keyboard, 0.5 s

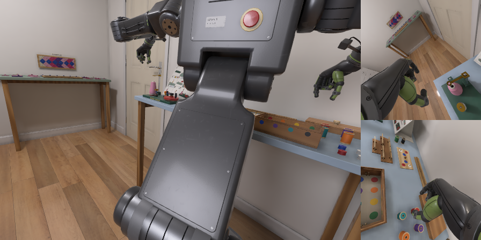R 581 40 656, 0 100 0, -11 0 99, 33, tips 16 14 124, 15 80 125, 6 44 74, -10 40 66, -21 40 59. L -247 -25 1197, 0 100 1, 72 1 -70, 32, tips 16 -14 108, 15 -80 109, 6 -44 74, -10 -40 66, -22 -39 60. Base. Camera 1005, 3 28 96, 100 -9 0

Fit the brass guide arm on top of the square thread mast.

L> f2
